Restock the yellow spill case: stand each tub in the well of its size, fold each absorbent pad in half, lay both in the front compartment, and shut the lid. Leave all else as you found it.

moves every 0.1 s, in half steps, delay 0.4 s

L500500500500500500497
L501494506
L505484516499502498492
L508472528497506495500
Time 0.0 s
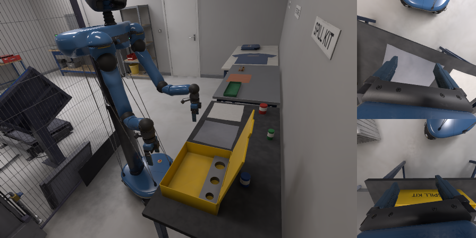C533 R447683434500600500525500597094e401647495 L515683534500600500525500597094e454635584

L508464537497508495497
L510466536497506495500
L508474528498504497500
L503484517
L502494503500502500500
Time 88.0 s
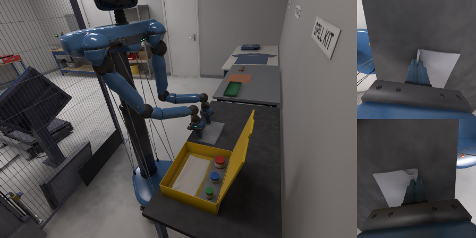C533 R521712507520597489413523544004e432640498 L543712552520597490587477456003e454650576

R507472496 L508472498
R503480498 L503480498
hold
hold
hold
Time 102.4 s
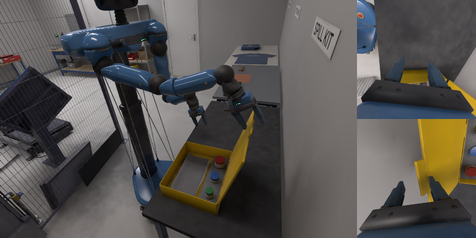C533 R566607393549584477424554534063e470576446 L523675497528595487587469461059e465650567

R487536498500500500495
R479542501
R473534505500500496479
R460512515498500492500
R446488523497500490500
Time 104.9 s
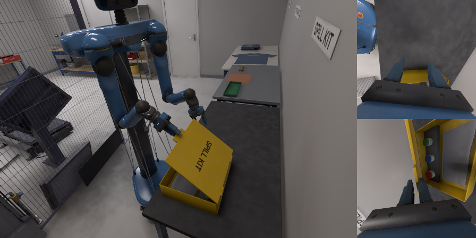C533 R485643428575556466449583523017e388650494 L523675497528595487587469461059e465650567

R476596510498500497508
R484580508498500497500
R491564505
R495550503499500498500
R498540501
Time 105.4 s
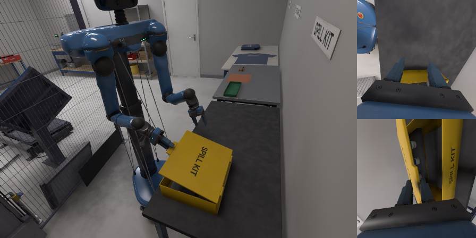C533 R475670433577553465452585522025e373646510 L523675497528595487587469461059e465650567

R500528500499500498500
R500520500499500498503
R500516500
R500512500
R500508500
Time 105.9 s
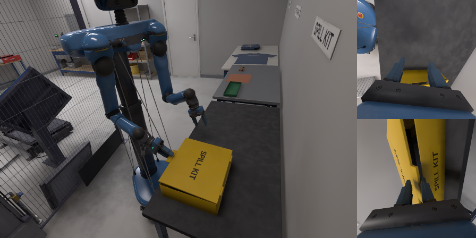C533 R473683433579551464454586521025e372645511 L523675497528595487587469461059e465650567

R500508500
R500506500
R500506500
R502506499
R502506499
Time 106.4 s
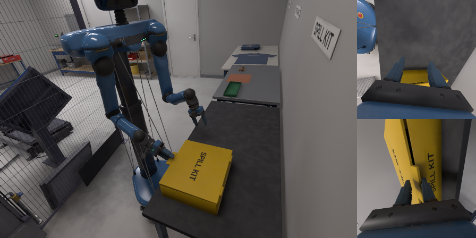C533 R473687433579550464454586521028e372645511 L523675497528595487587469461059e465650567

R500508500
R493506504
R477504512
R464494517501500502510
R464470517504500507500
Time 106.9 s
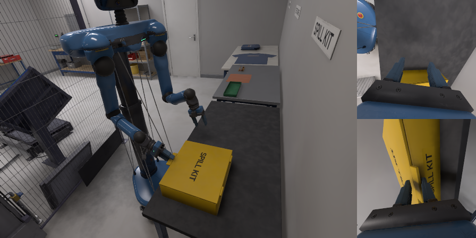C533 R473689433579550464454586521028e372645511 L523675497528595487587469461059e465650567

R472444512506500513525
R482424509509500518500
R489420505511500522532
R492434502509500518500
R494456501505500511500
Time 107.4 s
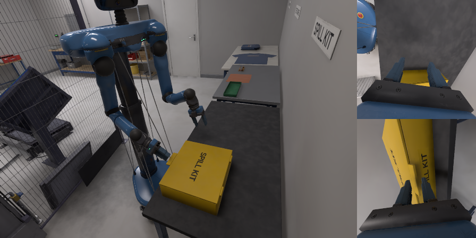C533 R466683437576555466450583523028e369643517 L523675497528595487587469461059e465650567

R498478501501500506500
R500492500501500502500
hold
R500500500
hold
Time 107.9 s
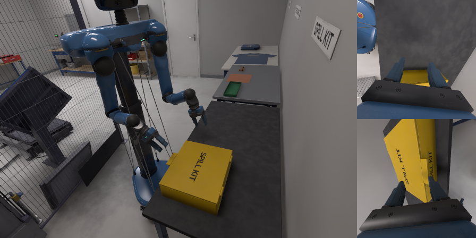C533 R464668438568567469439574528060e371644514 L523675497528595487587469461059e465650567

hold
R502502499
hold
hold
R501498502
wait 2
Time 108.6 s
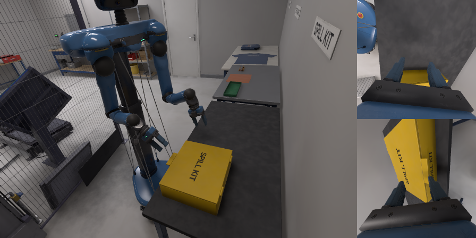C533 R464668438568567469439574528060e371644514 L523675497528595487587469461059e465650567

hold
hold
hold
hold
hold
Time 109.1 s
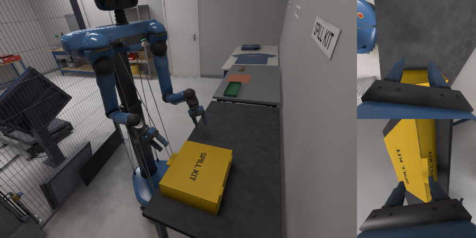C533 R464668438568567469439574528060e371644513 L523675497528595487587469461059e465650567

hold
hold
hold
hold
hold
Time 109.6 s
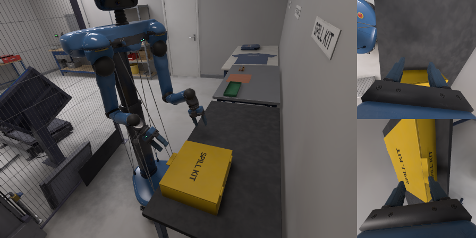C533 R464668438568567469439574528060e371644513 L523675497528595487587469461059e465650567

done
